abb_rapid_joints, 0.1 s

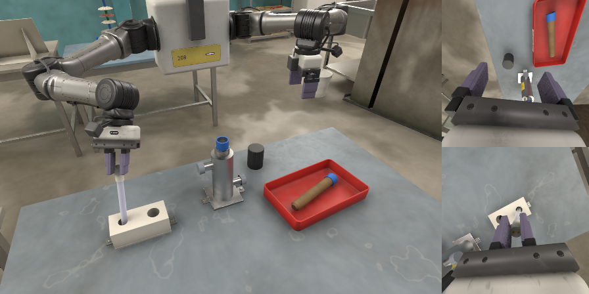R joints 80 54 -77 95 -125 82 58, 631 -379 218, 48 -24 -85, -32 -94 9, 19. L joints 99 36 -87 91 97 -98 -48, 562 176 299, 0 0 -100, 97 -24 0, 94. Torso joints 277. Camera 1186 -328 632, -76 29 -58, 37 93 -2
T_ROB_R: MoveAbsJ [79.8,54.5,-77.3,95.3,-125.2,82.1,57.9], vmax, fine, tool0;
T_ROB_R: g_MoveTo 19.1;
T_ROB_L: MoveAbsJ [98.7,35.7,-87.3,91.4,97.3,-97.7,-47.7], vmax, fine, tool0;
T_ROB_L: g_MoveTo 93.6;
Set_torso [277.0];

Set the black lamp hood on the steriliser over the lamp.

T_ROB_R: MoveAbsJ [80.1,54.3,-77.0,94.3,-124.1,82.2,57.0], vmax, fine, tool0;
T_ROB_R: g_MoveTo 0.0;
T_ROB_L: MoveAbsJ [98.3,35.5,-87.3,91.8,97.1,-97.4,-47.3], vmax, fine, tool0;
